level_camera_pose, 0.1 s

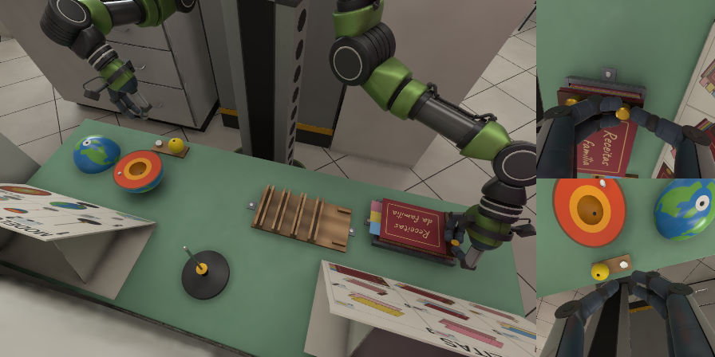R -353 507 545, 0 100 0, -89 0 45, 17, tips 0 -18 145, 12 16 146, -12 16 146. L 408 606 213, 0 100 1, -23 1 -97, 9, tips 0 13 129, 12 -13 131, -12 -13 131. Base. Camera 653, -1 83 55, 100 1 0
R412627386500600500411500545017t500500500i500500500m500500500 L602652303500600501477501403009t500500500i500500500m500500500 B500500500

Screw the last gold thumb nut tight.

L602651303500600500432500427000t500496497i500504498m500504498
